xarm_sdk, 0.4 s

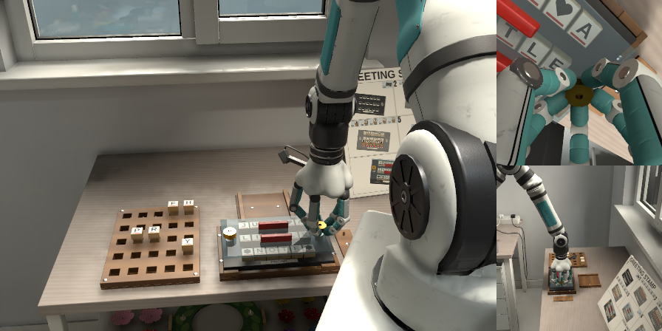R 280 -390 796, 0 0 -100, -97 -26 0, 20, tips 0 -18 145, 18 -7 145, 11 14 145, -10 14 146, -17 -5 145. Base. Camera 100 367 1350, 35 -80 -48, -92 -40 -1
arm.set_servo_cartesian([280.4, -389.9, 795.9, -179.9, 0.3, -75.0])
arm.set_gripper_position(105)
arm.move_thumb(0.0, -18.2, 144.9)
arm.move_index(17.5, -6.9, 145.3)
arm.move_middle(10.6, 14.0, 145.3)
arm.move_ring(-10.3, 14.4, 145.6)
arm.move_little(-17.2, -4.7, 145.1)
base.move(0.0, 0.0, 0.0)

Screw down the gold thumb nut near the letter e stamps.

arm.set_servo_cartesian([280.9, -389.5, 796.6, -179.9, 0.2, -123.7])
arm.set_gripper_position(25)
arm.move_thumb(0.0, -12.3, 141.9)
arm.move_index(7.4, -2.2, 139.9)
arm.move_middle(3.8, 5.8, 140.0)
arm.move_ring(-3.9, 6.0, 140.3)
arm.move_little(-6.2, -4.7, 139.1)
base.move(0.1, 0.0, 0.0)
